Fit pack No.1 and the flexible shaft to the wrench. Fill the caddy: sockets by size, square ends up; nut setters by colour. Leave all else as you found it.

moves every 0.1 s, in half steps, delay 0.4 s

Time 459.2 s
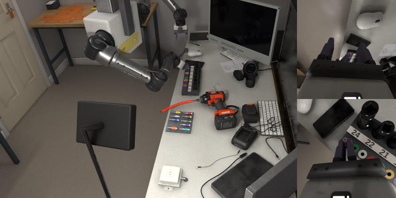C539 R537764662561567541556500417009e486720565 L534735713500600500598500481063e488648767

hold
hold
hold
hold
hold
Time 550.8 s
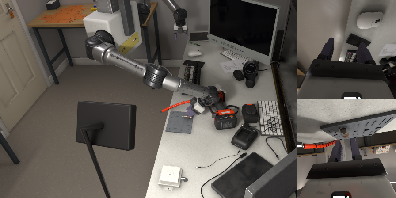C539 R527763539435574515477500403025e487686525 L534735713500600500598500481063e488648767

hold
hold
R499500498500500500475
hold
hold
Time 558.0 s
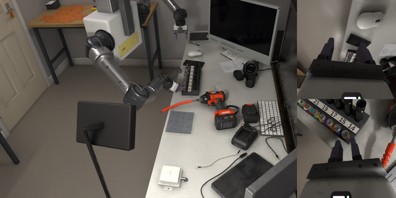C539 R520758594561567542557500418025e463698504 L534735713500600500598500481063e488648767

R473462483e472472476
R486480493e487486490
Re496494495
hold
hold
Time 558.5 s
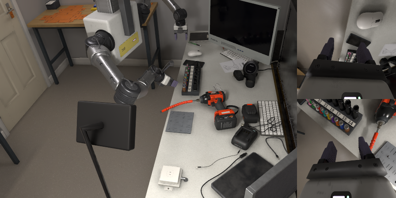C539 R508739586561567542557500418064e454684494 L534735713500600500598500481063e488648767

R500500500
hold
hold
hold
hold
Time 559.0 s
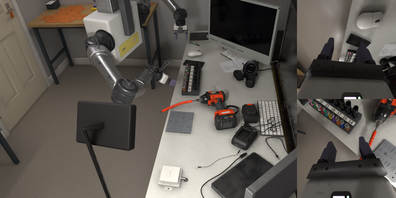C539 R507737586561567542557500418064e453682492 L534735713500600500598500481063e488648767

hold
hold
hold
hold
hold
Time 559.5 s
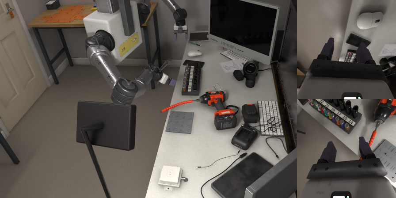C539 R507737585561567542557500418064e453682492 L534735713500600500598500481063e488648767

hold
hold
hold
hold
hold
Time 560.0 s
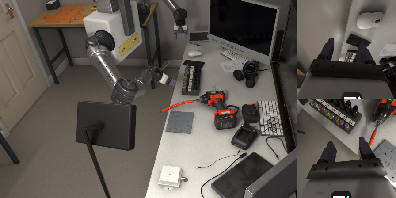C539 R507737585561567542557500418064e453682492 L534735713500600500598500481063e488648767

done
